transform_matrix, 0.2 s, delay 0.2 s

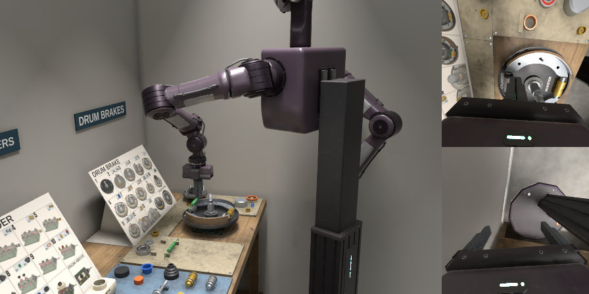R 26 -233 727, 0 -1 -100, -71 71 -1, 110. L 372 194 964, -1 1 -100, -88 -48 0, 2. Base. Camera -675 1167 1502, 67 -71 -24, -73 -68 -2
right matrix: -0.708 -0.706 0.000 0.026 -0.706 0.708 -0.010 -0.233 0.007 -0.007 -1.000 0.727; gripper: 0.110
left matrix: 0.482 -0.876 -0.006 0.372 -0.876 -0.482 0.006 0.194 -0.008 0.002 -1.000 0.964; gripper: 0.002
base: 0.000 0.000 0.000

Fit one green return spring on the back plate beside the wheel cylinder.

right matrix: -0.708 -0.706 -0.001 0.026 -0.706 0.708 -0.009 -0.233 0.007 -0.006 -1.000 0.727
left matrix: 0.481 -0.877 -0.005 0.377 -0.877 -0.481 0.004 0.169 -0.006 0.003 -1.000 0.946; gripper: 0.000
